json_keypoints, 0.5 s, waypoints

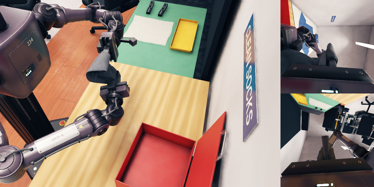R 469 88 265, -30 95 -1, -91 -29 -28, 5. L 461 5 397, 14 -99 0, -10 -1 99, 6. Base. Camera 755 -529 961, -18 61 -77, 96 28 0
{"right": {"points": [504.2, -26.3, 266.0, 480.1, 91.9, 268.4, 457.1, 84.7, 261.2]}, "left": {"points": [444.4, 123.8, 397.1, 459.3, 4.7, 410.4, 461.9, 5.0, 384.4]}, "base": [0.0, 0.0, 0.000]}

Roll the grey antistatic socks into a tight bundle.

{"right": {"points": [567.5, -41.9, 325.1, 559.6, 78.2, 334.7, 542.3, 75.7, 314.7]}, "left": {"points": [444.4, 123.5, 397.2, 457.0, 4.1, 406.8, 464.0, 5.0, 388.1]}, "base": [0.0, -0.1, 0.000]}
